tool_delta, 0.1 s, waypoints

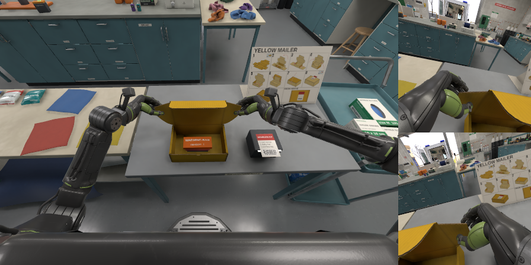R 161 445 440, -71 64 28, 37 0 93, 27, tips 15 26 124, 21 68 125, 4 69 125, -12 69 121, -27 71 109. L -162 443 439, 69 66 29, 37 1 -93, 28, tips 15 -26 124, 21 -68 125, 4 -68 125, -13 -70 122, -28 -72 109. Base. Head 0 54. Camera 1430, 0 81 59, 100 0 0

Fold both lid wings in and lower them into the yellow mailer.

R500500499500500500497t500500501i500500501m500499500r500499500l500499500 L500499500500500500487t501487497i500507498m500504499r500504500l500504500 B500500500 E497499
